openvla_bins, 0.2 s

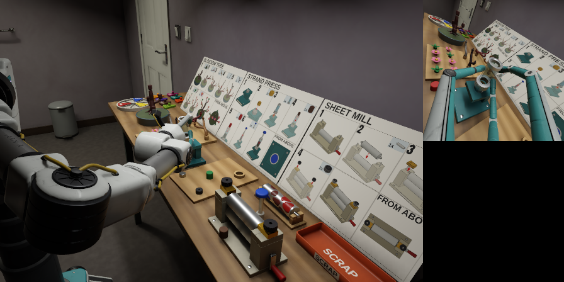R -82 -48 1043, 24 -23 94, 97 9 -22, 30, tips 0 -29 201, 16 6 198, -17 8 199. Base. Camera 533, 0 -91 -42

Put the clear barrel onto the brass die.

128 131 129 128 128 128 23 128 128 128 128 128 128 128 128 128 128 128 128
